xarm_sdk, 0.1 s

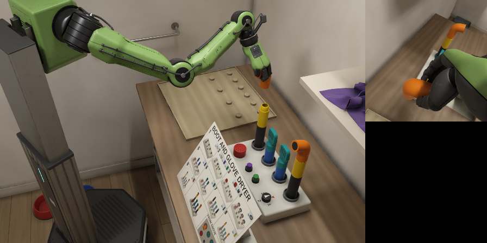R 585 -508 382, 34 12 -93, -34 -91 -24, 30, tips 15 22 124, 23 67 125, 6 67 125, -10 43 56. Base. Camera -433 -1152 1187, 51 54 -67, 72 -70 -2
arm.set_servo_cartesian([585.4, -508.2, 381.5, -165.7, -15.8, -24.3])
arm.set_gripper_position(266)
arm.move_thumb(14.9, 21.8, 124.2)
arm.move_index(23.4, 67.0, 125.0)
arm.move_middle(6.3, 66.7, 125.5)
arm.move_ring(-10.0, 42.9, 55.6)
base.move(0.0, 0.0, 0.0)

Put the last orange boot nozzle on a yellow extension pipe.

arm.set_servo_cartesian([585.2, -507.7, 381.9, -165.5, -15.9, -24.3])
arm.set_gripper_position(136)
arm.move_thumb(15.9, 51.8, 115.2)
arm.move_index(21.7, 53.2, 121.0)
arm.move_middle(5.5, 48.7, 117.5)
arm.move_ring(-9.9, 42.6, 56.0)
base.move(0.0, 0.0, -4.6)
